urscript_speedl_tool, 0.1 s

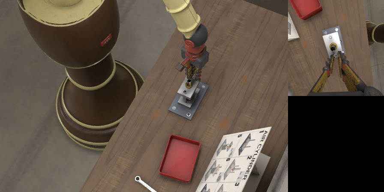R 66 1628 863, 0 100 0, -75 0 66, 14. Camera 1767, -7 90 43, 100 8 0

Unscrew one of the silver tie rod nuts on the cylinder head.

speedl(in_tool([-0.006, 0.013, 0.000, 0.00, 0.00, -1.98]), a=5)
rq_move(201)
